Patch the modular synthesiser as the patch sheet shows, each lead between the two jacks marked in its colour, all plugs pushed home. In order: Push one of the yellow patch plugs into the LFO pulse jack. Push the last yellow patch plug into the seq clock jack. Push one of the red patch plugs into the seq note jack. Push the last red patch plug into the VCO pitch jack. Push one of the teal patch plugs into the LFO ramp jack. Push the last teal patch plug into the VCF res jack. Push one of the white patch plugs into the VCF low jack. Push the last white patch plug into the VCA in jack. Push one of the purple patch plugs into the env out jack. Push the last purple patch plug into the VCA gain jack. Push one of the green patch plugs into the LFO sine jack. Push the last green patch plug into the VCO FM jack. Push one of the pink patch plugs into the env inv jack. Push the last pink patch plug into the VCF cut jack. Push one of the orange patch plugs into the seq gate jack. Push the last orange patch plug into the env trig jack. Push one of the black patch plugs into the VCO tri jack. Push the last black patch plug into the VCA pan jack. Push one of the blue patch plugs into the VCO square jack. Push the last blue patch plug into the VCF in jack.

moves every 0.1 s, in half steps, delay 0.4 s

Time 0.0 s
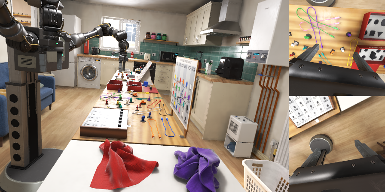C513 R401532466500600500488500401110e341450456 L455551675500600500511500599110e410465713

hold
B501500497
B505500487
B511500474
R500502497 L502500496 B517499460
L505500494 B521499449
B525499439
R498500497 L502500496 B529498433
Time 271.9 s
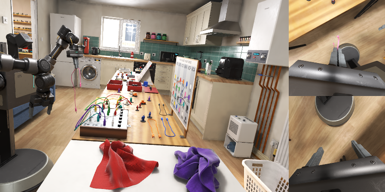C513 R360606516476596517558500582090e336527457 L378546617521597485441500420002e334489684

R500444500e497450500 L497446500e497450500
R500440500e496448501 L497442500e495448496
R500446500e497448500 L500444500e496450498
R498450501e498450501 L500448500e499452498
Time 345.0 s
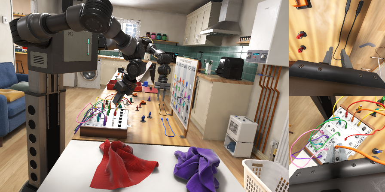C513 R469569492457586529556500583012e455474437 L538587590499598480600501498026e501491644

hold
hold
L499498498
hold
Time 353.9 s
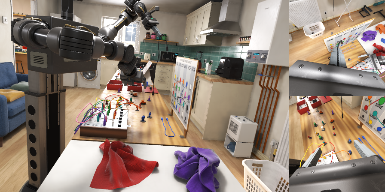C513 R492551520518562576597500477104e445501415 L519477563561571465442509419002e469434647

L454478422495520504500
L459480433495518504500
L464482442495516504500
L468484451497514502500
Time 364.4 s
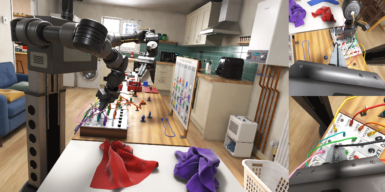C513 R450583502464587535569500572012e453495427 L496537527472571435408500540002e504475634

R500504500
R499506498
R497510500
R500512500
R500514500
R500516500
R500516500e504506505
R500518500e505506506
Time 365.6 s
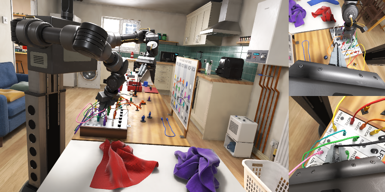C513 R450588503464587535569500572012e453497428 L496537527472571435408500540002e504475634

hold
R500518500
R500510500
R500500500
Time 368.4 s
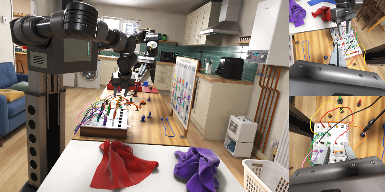C513 R478561501491587549598500517051e447485419 L496537527472571435408500540002e504475634

R518498504502516499500
hold
hold
hold
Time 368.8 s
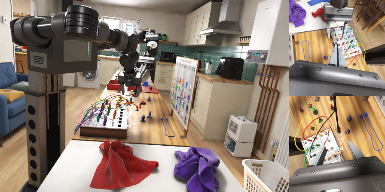C513 R489559504509587549598500481070e448485420 L496537527472571435408500540002e504475634

hold
R502500513497500500487
R506500528496500501473
R510502543492500503500
R509502546491500502465
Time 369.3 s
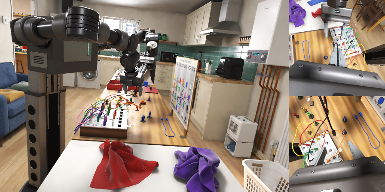C513 R491559504512587549597500477070e448486420 L496537527472571435408500540002e504475634

R509502541491500502500
R507500532
hold
R501500504
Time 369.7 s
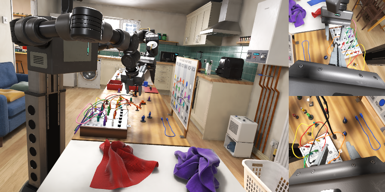C513 R492559509511588546597500477043e452484428 L496537527472571435408500540002e504475634

hold
R500500500500500500470
hold
R498500501
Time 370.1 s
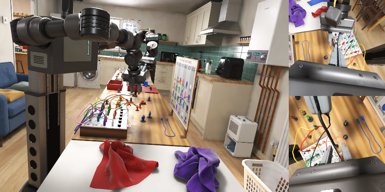C513 R493559515510590543597500477030e455484433 L496537528472571435408500540002e504475634

hold
hold
R500500500
hold
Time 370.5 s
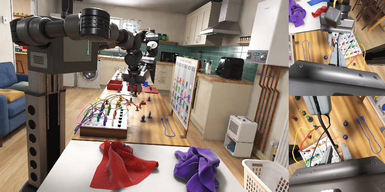C513 R493559515510590543597500477020e455484433 L496537527472571435408500540002e504475634

hold
hold
hold
L499500498500500500524
hold
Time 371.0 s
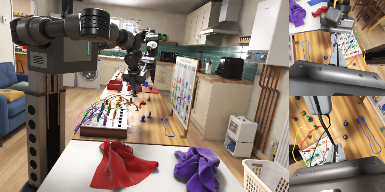C513 R493560515510590543597500477009e455484433 L496537527472571435408500540002e504475634

hold
hold
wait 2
R494500492500494500500 L502492506
R481500479502484499500 L508480517
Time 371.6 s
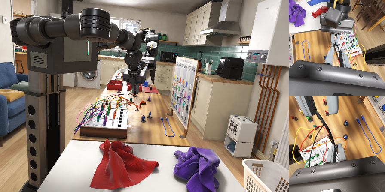C513 R493560515510590543597500477009e455484433 L496537527472571435408500540026e504475634

R464500459504470499500 L520474523504498499500
R448500442506458501500e467490440 L534476522510494497500
R432502424508444501500 L550498497521486491500
R421502406508432501500 L563534464532480489500
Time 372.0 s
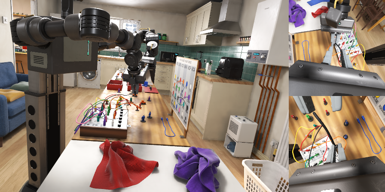C513 R492560513509590544598500481009e454484432 L497536529472571435408500540026e503475635

R411502397510424503500 L573564437542474486500e544458359
R409502391508422504500 L576578425546472488500e542464330
R409504391509422506500 L576580425548472487500
R413506395508426507500 L572582430547472489500
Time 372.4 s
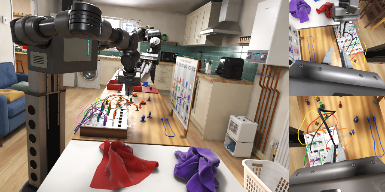C513 R480560500493587548599500515009e447482419 L506535529480579442405500533026e505469630

R424518410505434506500 L568588438543472490500
R439532426504446505500 L563598447538474491500
R455540444502460506500e510494513 L555608456533478490500
R470536460501472504500 L546612468528482491500
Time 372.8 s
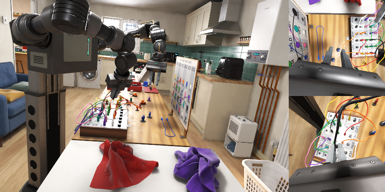C513 R463561480467584543579499561009e440478411 L520550515494594466401499515026e511465597

R482524476500482503500 L536606478523486490500
R490512490500492500500 L528594484518490491500
L522572486512492493500
L516554488509494496500
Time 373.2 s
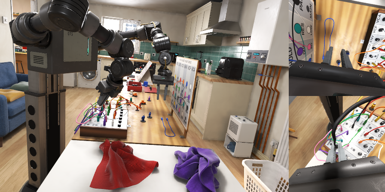C513 R453567468453582534558500581009e440476413 L531569506502599489400502500026e511474568

L511534494506496498500e493536475
R501500502 Le498522491
hold
hold
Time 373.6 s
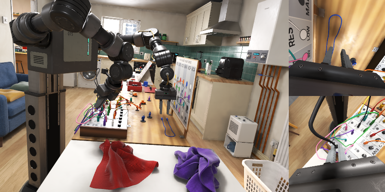C513 R452569466452582532555500583009e441476413 L536584504506600499400506494026e508485554

hold
L499500498
hold
hold
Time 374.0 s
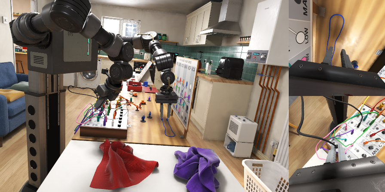C513 R452569466452582532555500583009e441477413 L536587504506600500400506494026e508488553

hold
hold
hold
hold
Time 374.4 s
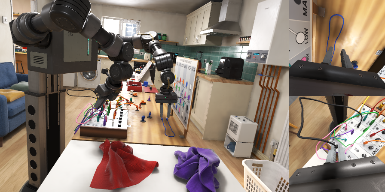C513 R452569466452582532555500583009e441476413 L536587503506600500400506494026e508488553

R498516501
R498534501
R497554502
R498560501
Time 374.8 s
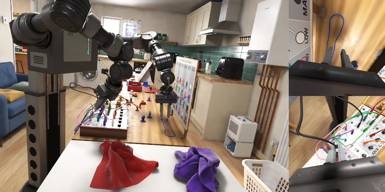C513 R452569466452582532555500583009e441476413 L536587503506600500400506494026e508488553

R498556501
R498540501
R498522501
R498510501
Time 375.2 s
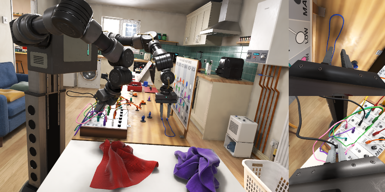C513 R452577467452581532555500583009e443483414 L536587503506600500400506494026e508488553

hold
hold
hold
hold
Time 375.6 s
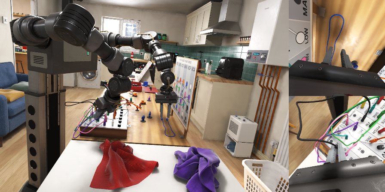C513 R452583467452582532555500583009e444487414 L536587503506600500400506494026e508488553

hold
hold
hold
hold
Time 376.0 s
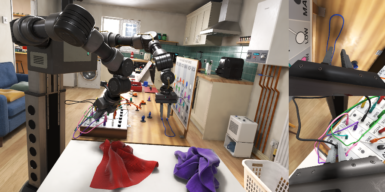C513 R452583467452582532555500583009e444487414 L536587503506600500400506494026e508488553

hold
hold
R501504502
R501506502
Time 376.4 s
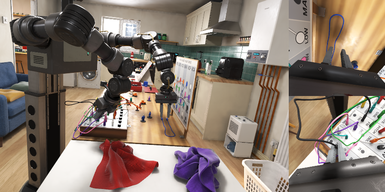C513 R452583467452582532555500583009e444487414 L536587503506600500400506494026e508488553

R500510500
R500512500
R500516500
R503518500 L500502500500500500492
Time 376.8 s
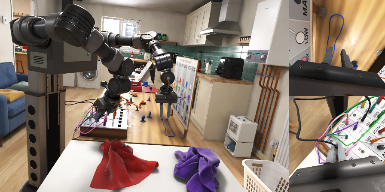C513 R452583467452582532555500583009e444487414 L536587503506600500400506494026e508488553

R503520500 L504516502
R503522500 L507532502
R503524500 L510546503
R502528499 L511552502
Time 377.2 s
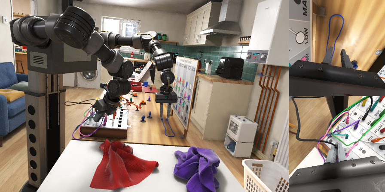C513 R452586467452582532555500583009e444489414 L536586503507600500400507494026e508488553

R500526500 L510550500
R500528500 L507548500e496548495
L506540498e498544494
R500518500 L504534499
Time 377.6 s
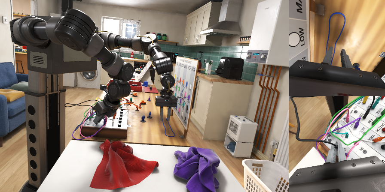C513 R452588467452581532555499584009e445491415 L537594504506600500400506494021e507494551

R500510500 L504520499
R500500500
hold
R500498500
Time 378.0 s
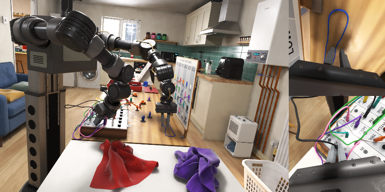C513 R452589467452581532555499584009e445492415 L538601504507600500400507494018e507502550

hold
L500500500500500500482
hold
hold
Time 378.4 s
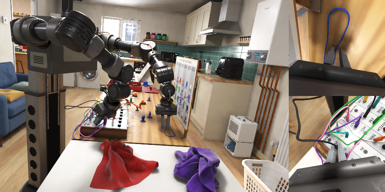C513 R452589467452582532555499583009e445492415 L538603504506600500400506494018e506503550

hold
hold
hold
hold
hold
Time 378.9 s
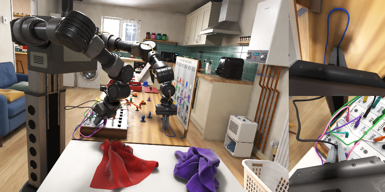C513 R452589467452582532555499583009e444491415 L538603504506600500400506494003e506503550

R503498500 L500502503
hold
hold
hold
R503496500500500500510
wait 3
R506498501 L500500500
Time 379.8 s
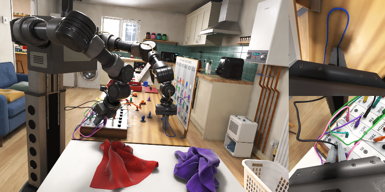C513 R452589467452582532555500583009e445492415 L538603504506600500400506494003e507503550

R512486496 L502492499
R520470490 L501482502
R529448483 L500470503499496498500
R535432481 L499464508499494498500
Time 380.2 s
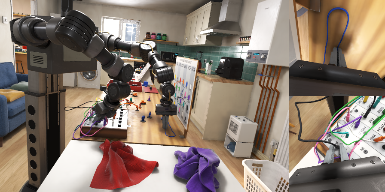C513 R452588467452582532555500583018e445491415 L538603504506600500400506494003e507503550

R537414482e495430506 L495458516497486500500
R534404489501502502500e498428517 L491454527494478502500
R545402519506506508500 L487444532491472502500
R556412553511512517528 L486432538490468500500
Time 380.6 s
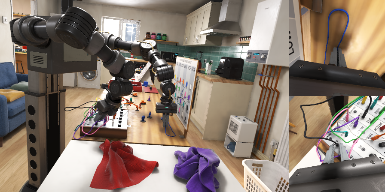C513 R455582464452582532555500584019e444485415 L538599504507600500401507493003e508499553

R565430582515516524500 L486420541490464500500
R566444590518518524540 L485412546490460500500
R558458586517516522540 L483406553487452500500
R546464573516514518540 L478402560487444500500
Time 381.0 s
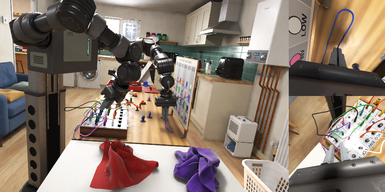C513 R463564465451580535557499582019e446474421 L536589509507600497403506478003e512491565

R532474556512510513540 L476396564484438499500e500444603
R523480537509508508540 L474392562484436499500e489424594
R513490520504504505527 L478388557484436499500e480414586
L477384553483436501500e468404577
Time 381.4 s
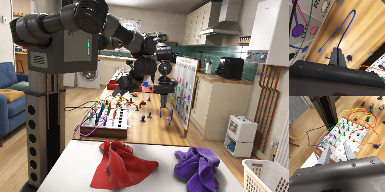C513 R475554481444567549566500575056e454476435 L533572518510599491413504451003e515481583

L479382546483438501500e464414572
L480380540481440502500e457414565
L481376532480440500500e452416556
L481376522480442500500e445410544
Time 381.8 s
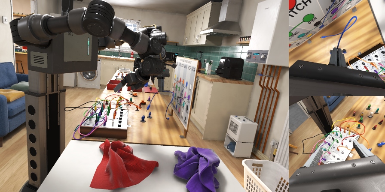C513 R479550488443562554569500572104e457477440 L529551530516598485441498419003e512466600

L474376509482442503500e443410524
L469382496483444508500e443416508
L461390482486446508500e440414488
L458400471487448510500e443422475
